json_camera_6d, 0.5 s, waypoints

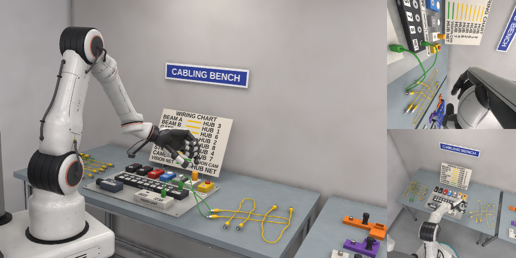R 10 139 1461, 73 62 -28, 47 -15 87, 14, tips 24 42 154, 25 92 157, 9 62 105, -14 57 94, -31 55 84. Base. Camera 671, 6 -97 -22
{"arm": {"position": [0.010, 0.139, 1.461], "rotation": [-0.500, 0.765, 0.404, 0.468, -0.154, 0.870], "gripper": 0.014, "thumb": [0.024, 0.042, 0.154], "index": [0.025, 0.092, 0.157], "middle": [0.009, 0.062, 0.105], "ring": [-0.014, 0.057, 0.094], "little": [-0.031, 0.055, 0.084]}, "base": [0.000, 0.000, 0.000]}

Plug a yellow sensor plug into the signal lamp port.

{"arm": {"position": [0.024, 0.141, 1.458], "rotation": [-0.495, 0.748, 0.442, 0.492, -0.178, 0.852], "gripper": 0.012, "thumb": [0.025, 0.043, 0.154], "index": [0.025, 0.090, 0.156], "middle": [0.009, 0.062, 0.105], "ring": [-0.014, 0.057, 0.093], "little": [-0.030, 0.055, 0.084]}, "base": [0.000, 0.000, 0.000]}
